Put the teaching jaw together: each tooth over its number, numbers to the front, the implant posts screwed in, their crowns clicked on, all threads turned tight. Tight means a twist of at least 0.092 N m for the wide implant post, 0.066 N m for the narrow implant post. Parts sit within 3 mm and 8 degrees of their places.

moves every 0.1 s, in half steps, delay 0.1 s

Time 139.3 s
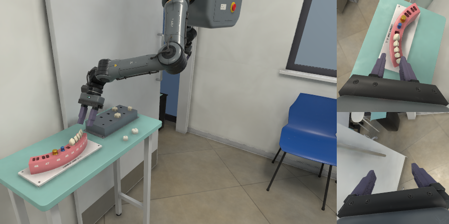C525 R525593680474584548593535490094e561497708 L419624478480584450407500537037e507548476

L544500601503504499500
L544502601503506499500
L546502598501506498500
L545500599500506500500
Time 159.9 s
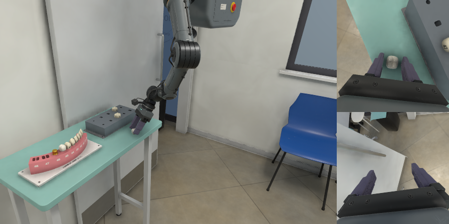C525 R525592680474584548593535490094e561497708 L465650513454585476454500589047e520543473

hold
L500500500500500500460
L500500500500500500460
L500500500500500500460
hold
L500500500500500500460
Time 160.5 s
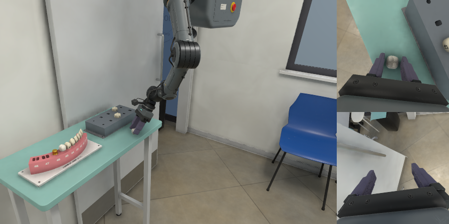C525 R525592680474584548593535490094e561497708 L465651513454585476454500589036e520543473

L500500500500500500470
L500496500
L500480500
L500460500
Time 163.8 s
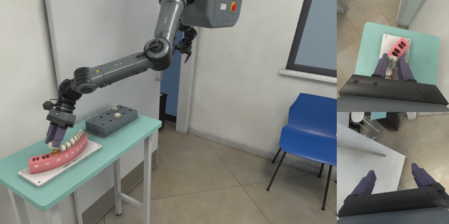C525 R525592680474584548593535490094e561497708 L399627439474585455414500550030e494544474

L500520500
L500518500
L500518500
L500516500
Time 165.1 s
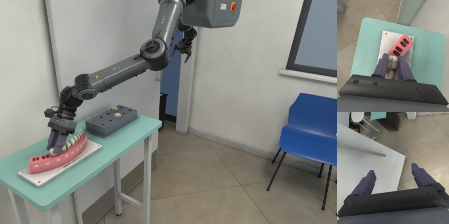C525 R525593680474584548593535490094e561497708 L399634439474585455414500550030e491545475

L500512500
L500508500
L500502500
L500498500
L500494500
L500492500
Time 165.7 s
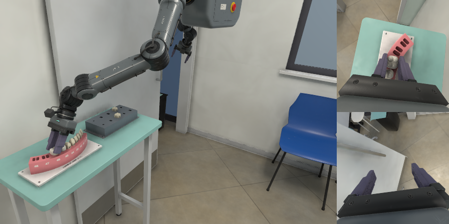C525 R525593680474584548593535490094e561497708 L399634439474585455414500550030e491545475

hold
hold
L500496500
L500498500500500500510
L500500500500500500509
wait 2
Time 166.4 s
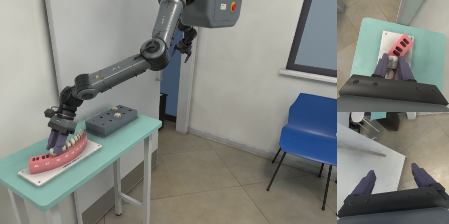C525 R525592680474584548593535490094e561497708 L399634439474585455414500550030e491545475

hold
hold
L500496500500500500505
L500480500e511502500
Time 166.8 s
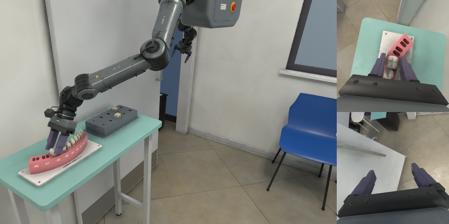C525 R525593680474584548593535490094e561497708 L399634439474585455414500550039e491545475

L502462505
L515458531
L528462559
L538476581
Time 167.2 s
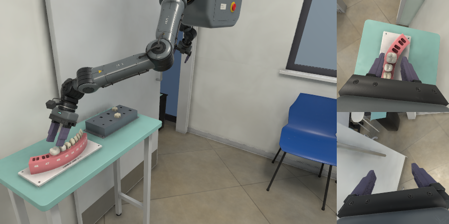C525 R525593680474584548593535490094e561497708 L401626444474585455414500550044e496545474

L540490591
L541500593497500501500
L543502594
L545502595e532508508
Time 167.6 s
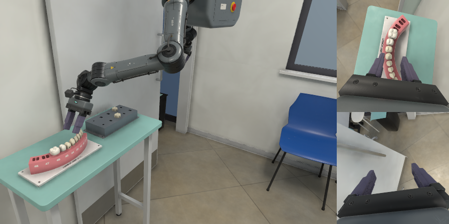C525 R525593680474584548593535490094e561497708 L411624466473584454414500550044e508547475

L542500596
L543502594
L542500591
L541500593
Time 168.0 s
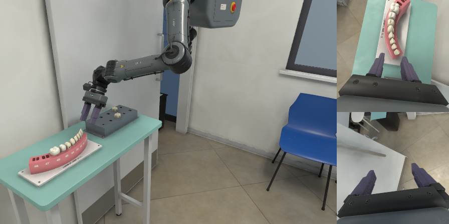C525 R525592680474584548593535490094e561497708 L421624487473584454414500550044e511547475

L543502594500498500500
L541502593
L541500593498500499500
L541500593
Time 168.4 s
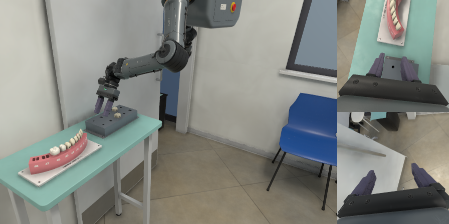C525 R525593680474584548593535490094e561497708 L429624505473584453413500550044e507546473

L541506593
L539520588500500500500
L535532577
L522546549500500500500
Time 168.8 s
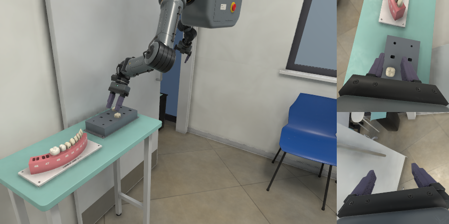C525 R525592680474584548593535490094e561497708 L438627525473584452413500550044e496548476

L510556522
L503546508
L501530503
L500514500
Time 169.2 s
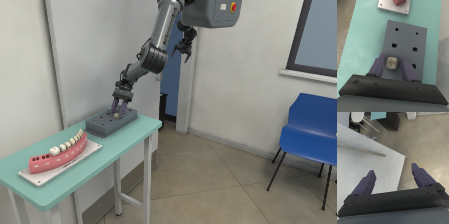C525 R525592680474584548593535490094e561497708 L440638530473583452413500550044e488551482

hold
L500500500
hold
L500500500500500500460
L500500500500500500460
L500500500500500500460
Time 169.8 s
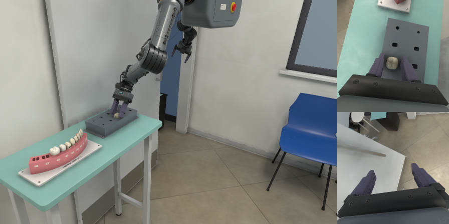C525 R525592680474584548593535490094e561497708 L440638530473584452413500550044e489551482

hold
L500500500500500500469
hold
L500496500
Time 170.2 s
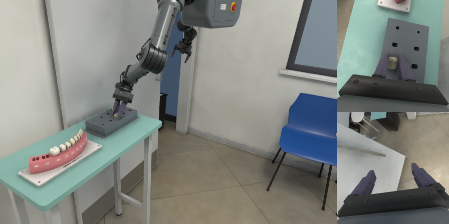C525 R525592680474584548593535490094e561497708 L440638530473584452413500550028e489551482

L500478500
L498458499
L498434495500502500500
L492418488500506500500
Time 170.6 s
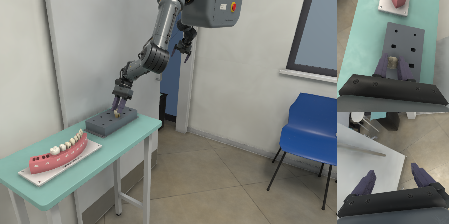C525 R525592680474584548593535490094e561497708 L440631529473584453414500550028e490550481

L481422460500510500500
L466438434500510500500
L457462415500512500500
L452484408500512500500
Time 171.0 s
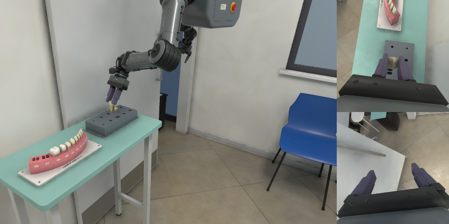C525 R525593680474584548593535490094e561497708 L433616517469584456418500557028e504545473

L450496403500512500500
L450500403499512502500
L451500403499512502500e538500504
L450498403500512500500
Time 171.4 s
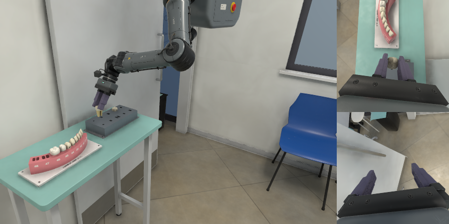C525 R525593680474584548593535490094e561497708 L422615495465584459424500564028e515544473

L451500403500512500500
L451500403499512502500
L450498403499512502500
L451500403500512500500
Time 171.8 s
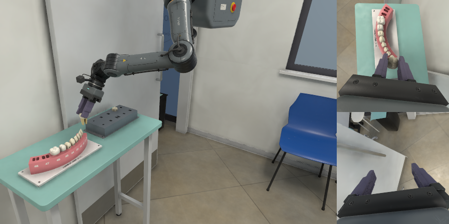C525 R525592680474584548593535490094e561497708 L413615476462584462429500570028e517546474

L451500405500512500500e468490488
L451498403499510502500
L451498403499510502500
L452500406499512502500
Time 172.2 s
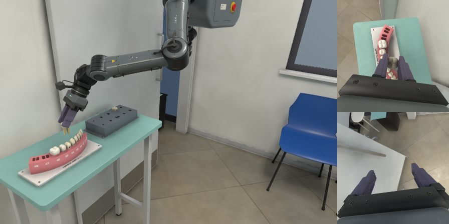C525 R525592680474584548593535490094e561497708 L400615452458584465436500577028e507541470

L454502413499512502500e452480485
L460506423498510499500
L473514444498506499500
L484518467499504502500
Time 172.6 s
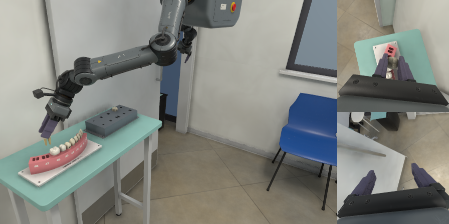C525 R525592680474584548593535490094e561497708 L392616437456584468442500581028e499538467

L495516487
hold
hold
L501500498
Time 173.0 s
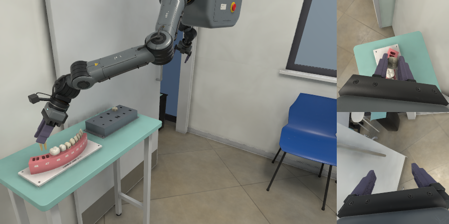C525 R525592680474584548593535490094e561497708 L391619434455583468443500582028e495537467

hold
L500502500
L502518501
L502534501
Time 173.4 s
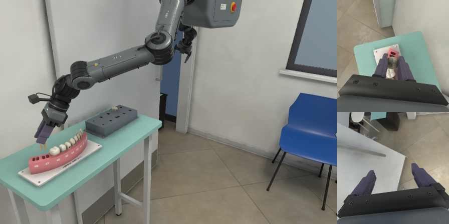C525 R525593680474584548593535490094e561497708 L391619434455583468443500582028e495537467

L502536501
L499532502
L500530500
L500530500
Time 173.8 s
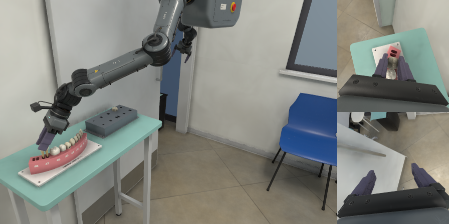C525 R525592680474584548593535490094e561497708 L391627434455583468443500582028e493539469

L500530500
L500528500
L500522500
L500516500
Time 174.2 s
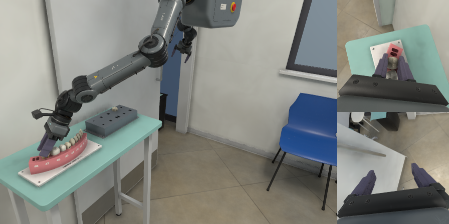C525 R525592680474584548593535490094e561497708 L391634434455583468443500582028e489541472

L500508500
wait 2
L500502500500500500510
L500502500500500500509
hold
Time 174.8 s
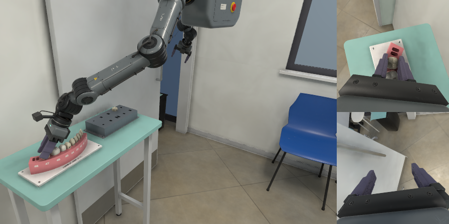C525 R525592680474584548593535490094e561497708 L391635434455583468443500582028e489542472

hold
hold
hold
L500486500500500500505e507502499
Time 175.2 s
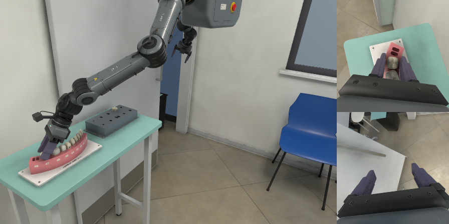C525 R525593680474584548593535490094e561497708 L391635434455583468443500582037e489542472

L500468500
L506456516500498500500
L515452544501494498500
L525464571501492498500
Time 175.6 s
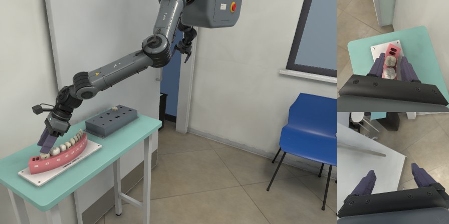C525 R525593680474584548593535490094e561497708 L392628436455583468442500581042e493541471

L533482587500490500500e552520510
L535496597500490500500e548526520
L534502599500490500500
L532500598500490500500
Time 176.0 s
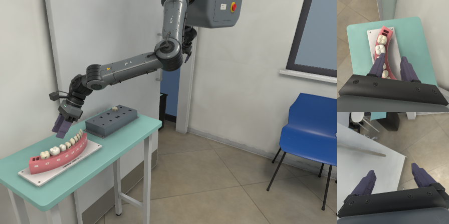C525 R525592681474584548593535490094e561497708 L400624458458584464435500576042e506545473

L534500599501490498500
L536502600501490498500
L534502599500490500500
L535502597500488500500
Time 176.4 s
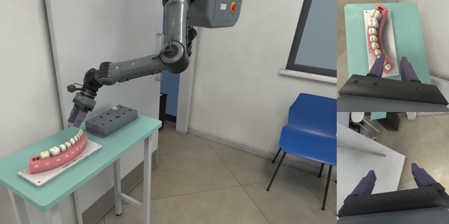C525 R525592681474584548593535490094e561497708 L407624478461584462430500572042e509547475

L535500597500490500500
L532500598500490500500
L533500596500490500500
L532500598500490500500
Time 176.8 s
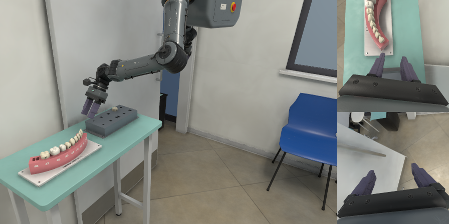C525 R525593680474584548593535490094e561497708 L415624499464584459425500566042e507547475

L534500599500490500500
L534500599500490500500
L535500597500490500500
L533502596498490499500
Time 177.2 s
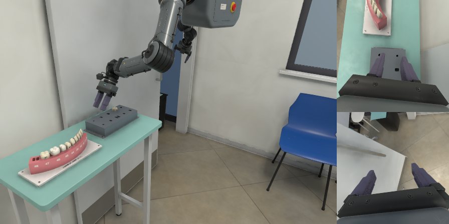C525 R525593680474584548593535490094e561497708 L424624523467583455419500559042e491548478

L532504598498490499500
L531512595499490502500
L532526589500490500500
L524540568500492500500
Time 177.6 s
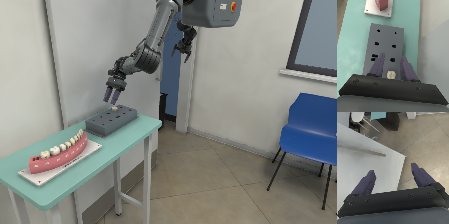C525 R525593680474584548593535490094e561497708 L431627544470582452415500553042e481555491

L514552537500494500500
L506552511
L503538503
L502522501
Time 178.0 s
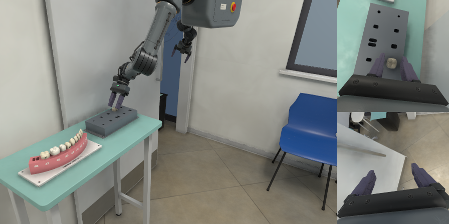C525 R525593680474584548593535490094e561497708 L433636549472582450413500550042e479558497

L500508500
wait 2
L500500500500500500460
L500500500500500500460
L500500500500500500460
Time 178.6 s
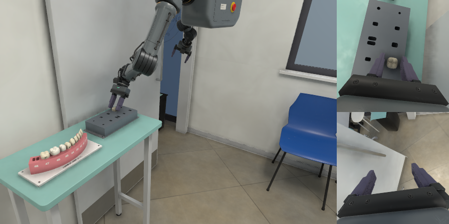C525 R525592680474584548593535490094e561497708 L433638549472582451414500550042e479558498

hold
L500500500500500500460
hold
hold
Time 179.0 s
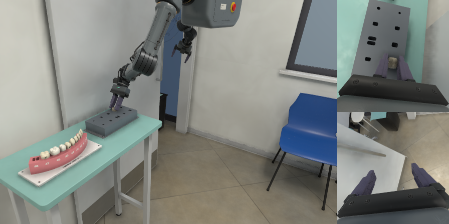C525 R525592680474584548593535490094e561497708 L433638549472582451414500550026e479558498

hold
L500488500
L500470500
L497448497500502500500
L493426490500506500500e498482466
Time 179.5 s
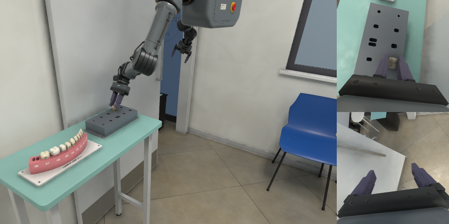C525 R525592680474584548593535490094e561497708 L433633549471582451414500550026e479558497

L485422469501508498500e504474453
L476434441501510498500e521468439
L469456418501512498500
L463480407500514500500
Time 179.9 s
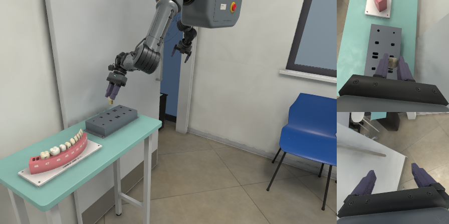C525 R525592680474584548593535490094e561497708 L429618540469583454417500556026e482553487

L462494404500514500500
L460498403500514500500
L459500402500514500500
L459502402500514500500
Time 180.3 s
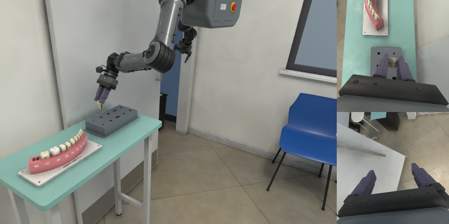C525 R525592680474584548593535490094e561497708 L419616516465584459425501566026e500548476

L460500403501514503500
L461500401501514503500
L459500400500514500500
L460502403500514500500
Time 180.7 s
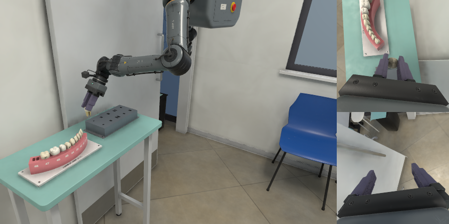C525 R525593680474584548593535490094e561497708 L410616494460584463432500574026e513551480

L462502404499514502500e511514520
L461500401499514502500e495508511
L460500403500514500500
L460498403500514500500
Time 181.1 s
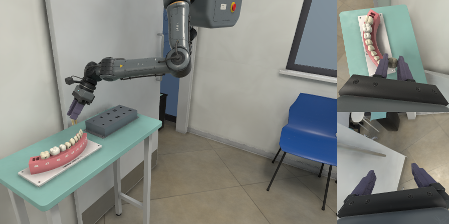C525 R525592680474584548593535490094e561497708 L401617473456584468441500580026e512553482

L460498403499512502500
L462498404499512502500e461482476
L462498404499514502500e456478476
L460500403499514502500e449472472
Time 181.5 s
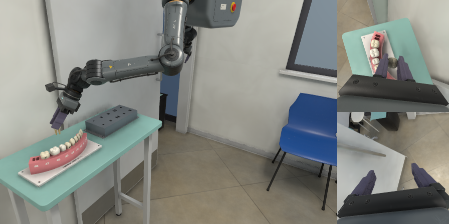C525 R525593680474584548593535490094e561497708 L394617454453583471448500585026e506550479

L462500408499512502500e444470473
L465502416499512502500e445470477
L473510433499510502500e451476487
L483518455497506501500
